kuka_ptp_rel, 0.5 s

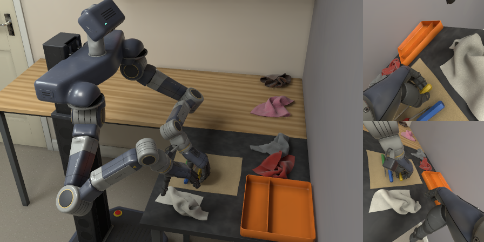R joints 75 53 -65 113 74 -88 -21, 422 -249 152, 0 0 -100, 71 71 0, 96, tips 15 -12 123, 21 106 124, 4 106 125, -13 107 122, -28 104 102. L joints 10 55 -90 97 19 -90 79, 438 -42 30, 0 5 -100, -100 8 0, 12, tips 15 -34 124, 21 -62 125, 5 -60 126, -12 -57 121, -28 -58 109. Torso joints 535. Base. Camera 761 -1295 1129, -25 81 -54, 96 29 -1

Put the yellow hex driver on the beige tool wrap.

L: PTP_REL {A1 0.84, A2 -0.90, A3 -1.34, A4 -0.35, A5 -0.83, A6 1.88, A7 -0.63}
L: GRIP(0.6)
